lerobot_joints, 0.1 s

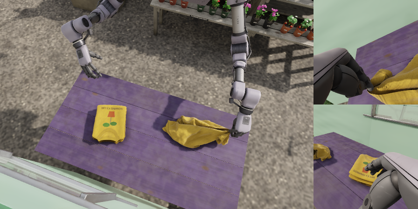R joints 21 38 100 73 -84 5, 530 -332 232, -17 47 -87, 94 34 0, 96, tips 15 -12 123, 26 105 124, 5 106 125, -16 106 122, -40 102 103. L joints 18 26 83 25 -54 12, 609 454 114, 19 -11 -97, -96 -22 -17, 0, tips 10 -52 121, 20 -39 121, 5 -55 129, -11 -47 122, -28 -49 110. Torso joints 510. Base. Camera 1029 165 1138, -39 -13 -91, -33 94 1
{"right_j1.pos": 21.2, "right_j2.pos": 38.3, "right_j3.pos": 100.3, "right_j4.pos": 73.0, "right_j5.pos": -84.3, "right_j6.pos": 4.7, "right_grip.pos": 100, "right_thumb_x.pos": 15.0, "right_thumb_y.pos": -12.1, "right_thumb_z.pos": 123.0, "right_index_x.pos": 25.9, "right_index_y.pos": 105.5, "right_index_z.pos": 124.4, "right_middle_x.pos": 5.0, "right_middle_y.pos": 106.4, "right_middle_z.pos": 125.3, "right_ring_x.pos": -16.1, "right_ring_y.pos": 106.3, "right_ring_z.pos": 121.7, "right_little_x.pos": -39.7, "right_little_y.pos": 102.1, "right_little_z.pos": 103.2, "left_j1.pos": 18.0, "left_j2.pos": 26.0, "left_j3.pos": 83.1, "left_j4.pos": 24.6, "left_j5.pos": -54.5, "left_j6.pos": 12.4, "left_grip.pos": 0, "left_thumb_x.pos": 10.0, "left_thumb_y.pos": -51.5, "left_thumb_z.pos": 120.7, "left_index_x.pos": 19.7, "left_index_y.pos": -39.0, "left_index_z.pos": 121.1, "left_middle_x.pos": 5.0, "left_middle_y.pos": -55.1, "left_middle_z.pos": 129.1, "left_ring_x.pos": -10.7, "left_ring_y.pos": -46.8, "left_ring_z.pos": 121.9, "left_little_x.pos": -28.4, "left_little_y.pos": -48.9, "left_little_z.pos": 109.7, "t1.pos": 510.0, "forward.pos": 0.0, "left.pos": 0.0, "turn_left.pos": 0.0}

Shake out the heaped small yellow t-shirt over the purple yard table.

{"right_j1.pos": 21.2, "right_j2.pos": 38.3, "right_j3.pos": 100.3, "right_j4.pos": 73.0, "right_j5.pos": -84.3, "right_j6.pos": 4.7, "right_grip.pos": 100, "right_thumb_x.pos": 15.0, "right_thumb_y.pos": -12.0, "right_thumb_z.pos": 123.1, "right_index_x.pos": 25.9, "right_index_y.pos": 105.4, "right_index_z.pos": 124.4, "right_middle_x.pos": 5.0, "right_middle_y.pos": 106.3, "right_middle_z.pos": 125.3, "right_ring_x.pos": -16.1, "right_ring_y.pos": 106.2, "right_ring_z.pos": 121.8, "right_little_x.pos": -39.7, "right_little_y.pos": 102.0, "right_little_z.pos": 103.2, "left_j1.pos": 17.1, "left_j2.pos": 27.6, "left_j3.pos": 81.3, "left_j4.pos": 27.7, "left_j5.pos": -51.7, "left_j6.pos": 10.6, "left_grip.pos": 1, "left_thumb_x.pos": 19.9, "left_thumb_y.pos": -80.4, "left_thumb_z.pos": 102.5, "left_index_x.pos": 18.9, "left_index_y.pos": -27.6, "left_index_z.pos": 114.7, "left_middle_x.pos": 5.0, "left_middle_y.pos": -35.1, "left_middle_z.pos": 118.4, "left_ring_x.pos": -10.8, "left_ring_y.pos": -47.6, "left_ring_z.pos": 121.9, "left_little_x.pos": -28.9, "left_little_y.pos": -49.7, "left_little_z.pos": 109.7, "t1.pos": 510.0, "forward.pos": 0.0, "left.pos": 0.1, "turn_left.pos": 0.0}
